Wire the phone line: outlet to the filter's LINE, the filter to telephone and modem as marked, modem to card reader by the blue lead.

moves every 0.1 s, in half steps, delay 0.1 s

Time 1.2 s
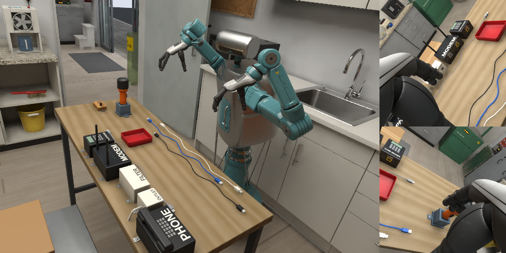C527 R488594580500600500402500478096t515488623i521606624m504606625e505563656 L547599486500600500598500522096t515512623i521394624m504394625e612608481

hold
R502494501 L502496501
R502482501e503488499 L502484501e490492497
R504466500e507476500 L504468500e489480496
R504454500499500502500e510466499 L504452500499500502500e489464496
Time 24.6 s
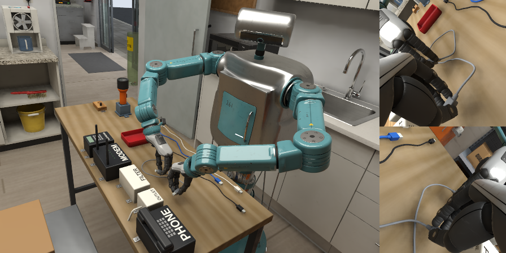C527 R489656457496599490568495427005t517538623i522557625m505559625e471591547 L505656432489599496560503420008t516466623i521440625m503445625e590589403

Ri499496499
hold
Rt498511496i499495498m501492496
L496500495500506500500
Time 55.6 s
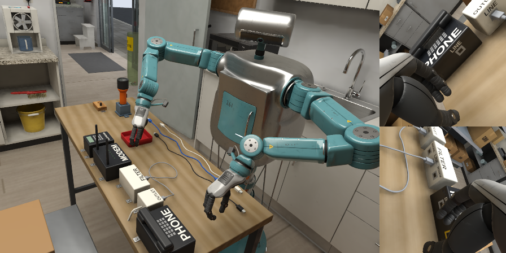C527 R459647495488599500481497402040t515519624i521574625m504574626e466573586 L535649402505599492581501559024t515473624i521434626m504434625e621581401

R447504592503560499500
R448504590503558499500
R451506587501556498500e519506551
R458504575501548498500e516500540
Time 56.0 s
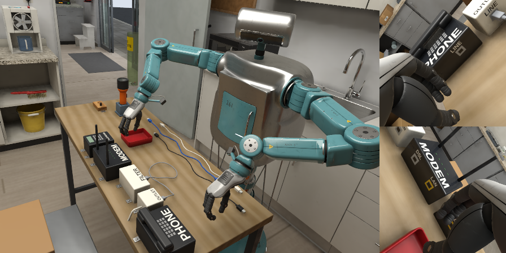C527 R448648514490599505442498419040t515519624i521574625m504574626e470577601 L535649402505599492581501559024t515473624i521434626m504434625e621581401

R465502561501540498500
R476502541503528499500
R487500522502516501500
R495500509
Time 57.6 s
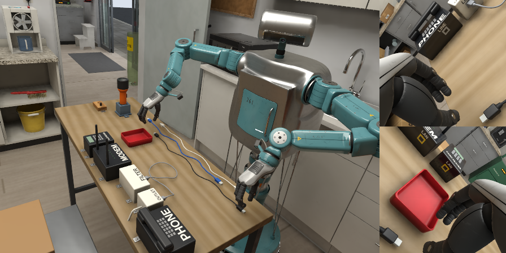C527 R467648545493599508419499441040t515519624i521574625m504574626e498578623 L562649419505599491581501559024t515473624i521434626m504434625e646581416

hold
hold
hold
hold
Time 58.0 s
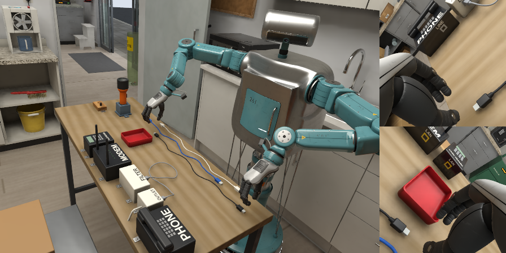C527 R469649546493599508419499441040t515519624i521574625m504574626e503578626 L564649420506599492581500559024t515473624i521434626m504434625e651581419

hold
hold
hold
Rt500504500i500495500m500495500
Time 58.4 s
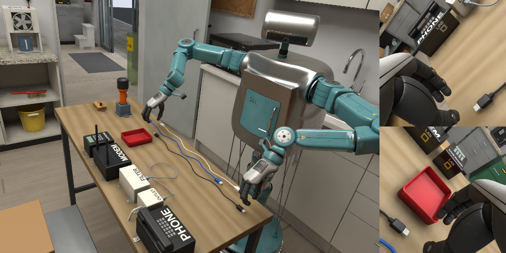C527 R469649546493599508419499441040t515519624i521574625m504574626e502578626 L564649420505599492581501559024t515473624i521434626m504434625e650581419

Rt500505500m500494500
Ri500495500
Rt500504500i500496500m500496500
Rt500504500
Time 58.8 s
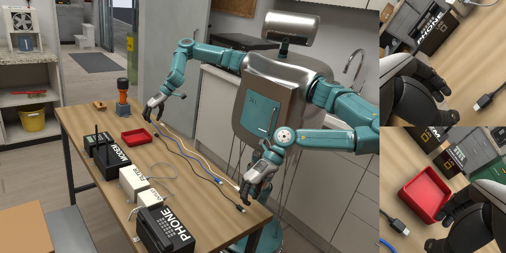C527 R470649546493599508419499441030t515524624i521569625m504568626e502578626 L565649420505599492581501559024t515473624i521434626m504434625e650581419

Rt500502500
Rt501511497i500492498m500495498
Rt499500500i500499500m500499500
Rt500500501
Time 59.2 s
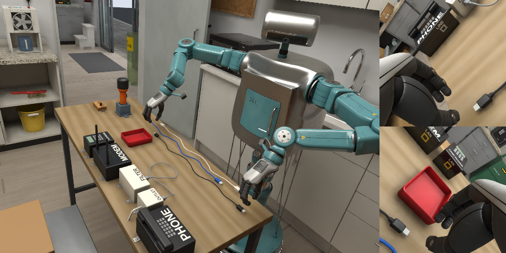C527 R470649546493599508419499441019t516530623i521564625m504565625e502578626 L565649420505599492581501559024t515473624i521434626m504434625e650581419

hold
hold
hold
R510516487 L493518512
R520536474500498500500 L484536523500498500500
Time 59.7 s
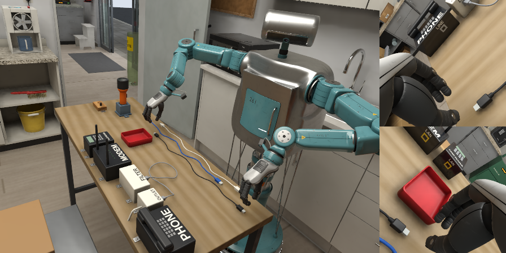C527 R470649546493599508419499441024t515528625i521566625m504566626e502578626 L565649420505599492581501559024t515473624i521434626m504434625e650581419

R526556464 L478556529
R525562466499498497500 L478562529501498498500
R519554476 L488554521
R509540489500498500500 L494538510500498500500
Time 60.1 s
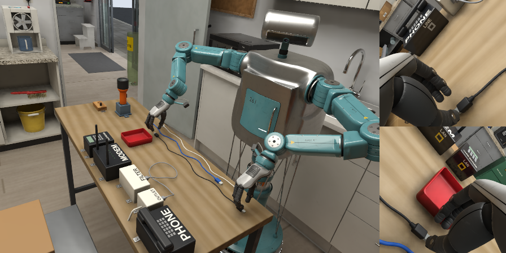C527 R474658540494599508420500440023t515528625i521566625m504566626e499582619 L561659426506599492580500559024t515473624i521434626m504434625e642586419

R502524497 L498524503
R500512500 L500514500
R500504500
hold
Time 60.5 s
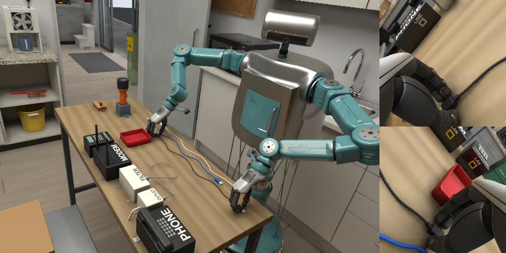C527 R475664539493599508421500439023t515528625i521566625m504566626e498585616 L560664427506599492580500560024t515473624i521435625m504434625e640589419

Rt500500499
Ri501501500 Li500498500
Rt500499499
Rt500504500i500496500m500494500 Lt500496500i500504500m500505500
Li500503500
Rt500509500 Lt500496500i500504500
Rt500504500i500494500m500495499 Lt500496500i500505500m500505500
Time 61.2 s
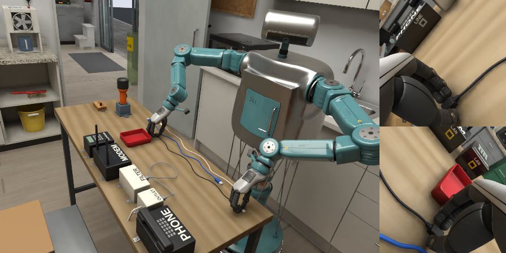C527 R475664538493599508420499439018t515530624i521564626m504562626e498585616 L560664427506599492580501560019t515470624i521436625m504437625e640589419

Rt500504500m500497500 Lt500496500m500505500
Rt500499500i500498500m500499500 Lt500496500i500505500m500504500
Rt501514495i500492497m500496498 Lt500501500i500502500m500501500
Rt503528488i499483492m500491495 Lt501486495i500510496m500504497
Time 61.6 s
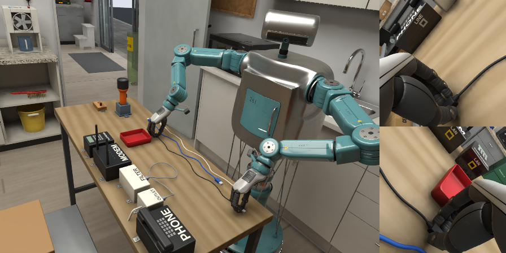C527 R475664538493599508420499439012t516533624i521561626m504559626e498585616 L560664427505599492580501560012t515467625i521439626m504441626e640589419

Rt503531486i499481492m500490495 Lt503473488i499518492m500509495
Rt503529487m500489495 Lt503469486i499520491m500510495
Ri499481492 Lt504470485m501511495
Lt504469485i499521491
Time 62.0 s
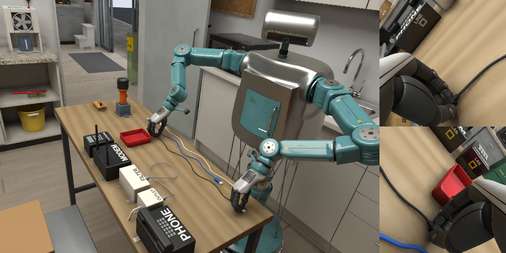C527 R475664538493599508420500439008t516536623i521560625m504558625e498585616 L560664427506599492580500560008t515464623i521441625m504442625e640589419

Rt503526488i500482492 Li498520491
Rt502525489i501484493m501491496 Lt503471487i496518492
Rt502523490i501485494m501492496 Lt505473488i492514494
Rt501522491 Lt506476490i495513495m499510496
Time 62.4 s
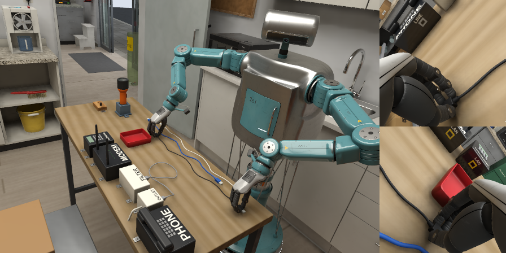C527 R475664539493599508420500439008t516536624i521559625m503558625e498585616 L560664427506599492580500560008t513465623i525443624m505441625e640589419

R500498500500496500500t501521491i499486495 L502498501500504500500t507478491i496512495
R500490500500490500500 L502490501500510500500t507479492i497511495m500509496
R501476498500480500500e504478514 L502476501500520500500t506480492
R504460498500472500500t501521492 L501460503500528500500t503481492i499512495m501507496
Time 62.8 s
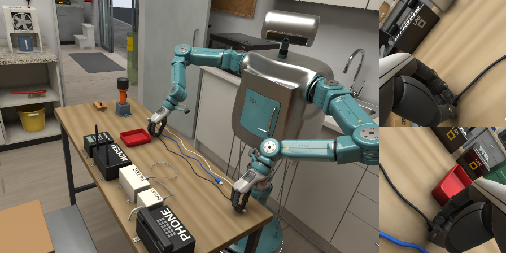C527 R475664539493599508422500437008t516536624i521560625m504558625e499584617 L560664427506599492582500558008t516465624i521441625m504442625e641588419

R509450496500464500500 L499452509500538500500t502479492i500514495m500507497e528468500
R515448495500458500500 L498446515500542500500t502476490i500516494m500508497e528466500
R516454493500460500500m501492497 L497452517500540500500t502473488i499518492m500509496
R516464493500468500500 L497462517500532500500t502474488
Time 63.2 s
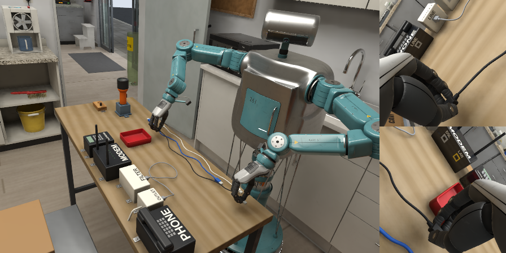C527 R477654538491599506440500420008t516536624i521559625m504558625e500578622 L560654429504599490593500536008t517465623i521441625m504442625e647583419

R510476494501478498500 L498476511500520500500t502475489i499517493
R506486497501488498500 L500488507500512500500m501508496
Rt501520492i500487495 L501496503
hold
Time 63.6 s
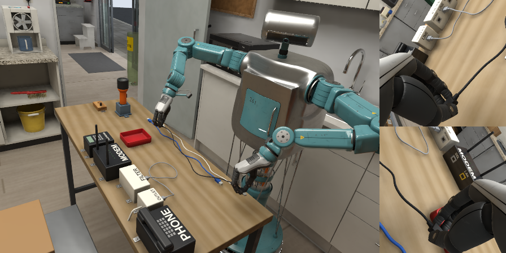C527 R479649537490599505455500411008t516536624i521560625m504559625e501576624 L560649431502599489598500519008t517465623i521441625m504443625e649580419

Lt501476490i499516494m500508496
hold
hold
B501500500
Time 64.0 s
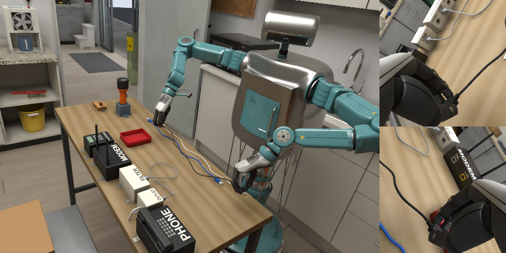C527 R479649537491599505455500411009t516536624i522559625m504559626e501576624 L560649431502599489598500519008t517465623i522441625m505442625e650580419

Lt501478491i498515494 B507504500
Lm500508496 B518511500
Lt500479491i498514494 B530519500
R497502494500500500500 B540525500
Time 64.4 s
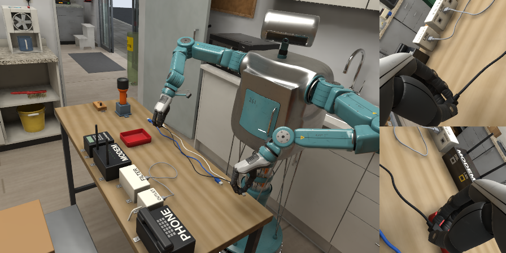C527 R478648534490599505455500411009t516536624i522559625m504559626e500576621 L558648429501599489598501519008t517465623i521441625m504442625e648580415

B547529500
Lt501477491i500515494 B548529500
Lt501476490m501508496 B545527500
B538523499
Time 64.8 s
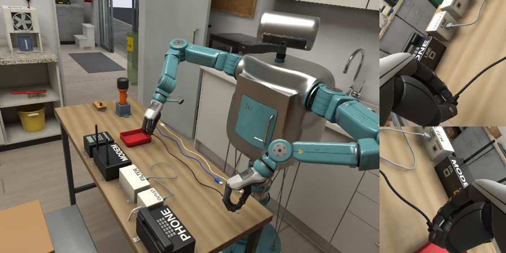C527 R469649512490599505455500411009t516536624i522559625m504559626e491576600 L549649407502599489598500519008t516465623i520441625m504442625e639580395

B527517499
B513508500
hold
hold
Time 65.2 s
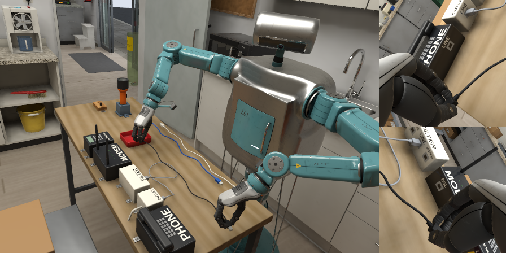C527 R463649499491599505455500411009t516536624i522559625m504559626e485576587 L543649393502599490598500519008t516465623i520441625m505442625e633580381

Li500516494m500509496
hold
hold
Rt502519493i499488496 Lt500476490
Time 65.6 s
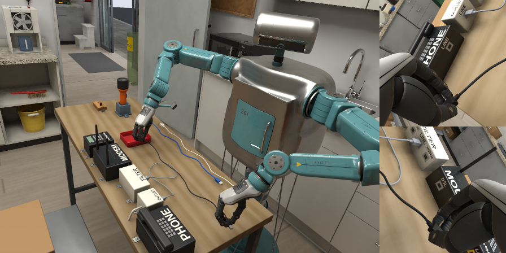C527 R463649500490599505455500411009t516536624i522559625m504559626e486576588 L544649394502599490598500519008t516465623i521441625m505442625e633580382

hold
Lt500477491i499514494
hold
Rm500492496
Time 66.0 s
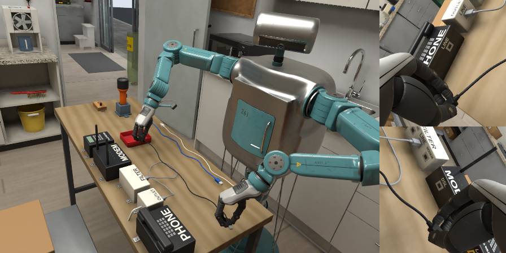C527 R463649500490599505455500411009t516536624i522559625m504559626e486576587 L544649394502599489598500519008t515465623i521442625m505442625e633580382

Rt501518493 Lt501478491i499513495m500509496
R501500498500498500500 L499500502500502500500i499512495
R513500482500488500500 L493500508500510500500
R527500462500476500500 L484498516500522500500
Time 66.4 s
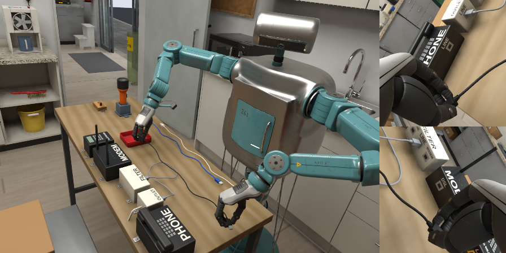C527 R463649500490599505455500411009t516536624i522559625m504558625e486576587 L543649394502599489598500518008t515465624i521442625m504442625e633580382

R544500440500464500500 L473498526501536503500
R556498424498454499500 L466500534501548503500
R561498415498446499500e478482427 L464500537501552503500
R563498412497444501500e480476415 L462500538502554501500
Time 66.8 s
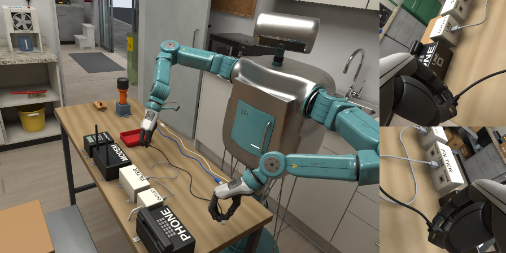C527 R471649488490599502477500403009t516535624i522559625m504558625e482575579 L539648399498599489600501495008t515465624i520442625m504442625e630579381

R563498412497444501500 L461502535501554503500
R563498412498444499500 L462506533501554503500
R560500412498444499500 L462510529501554503500
R557504413497444501500 L463512525501556503500
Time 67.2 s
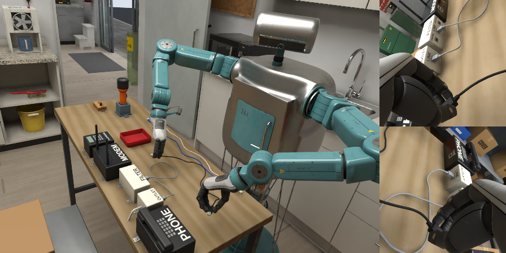C527 R484648470490599497517499402009t516535624i522559625m504558625e479571560 L531649407493599492591503458008t515465624i520442625m504442625e620577381

R546514420497446501500 L467518518502554504500
R532522429498450499500 L468522511502550504500
R516530445498458499500 L474524506501542503500
R502532462497466501500 L480522502501534503500
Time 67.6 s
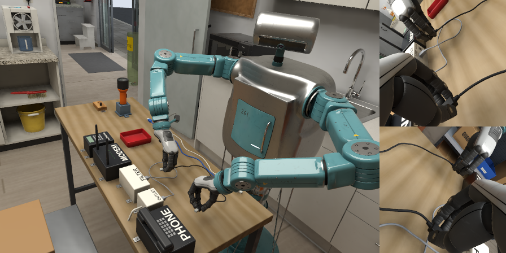C527 R494651453492599493553498415009t516535624i522559625m504558625e479580543 L523653411489599496569505428008t515465624i520442625m504442625e610584382

R494526478497478501500 L489516498499522502500e475514507
R494514490 L494508499499510502500
R498506496500496500500
hold
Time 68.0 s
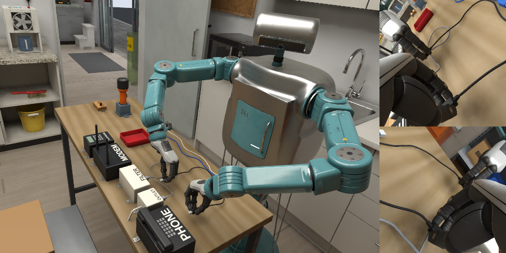C527 R494656447494599491566497425009t516535624i522559625m504558625e481588536 L520656411487599498556506417008t515465624i520442625m504442625e604588384

hold
hold
R488500493 L491502492501502498500
R477500484497502501500 L478504482501504498500
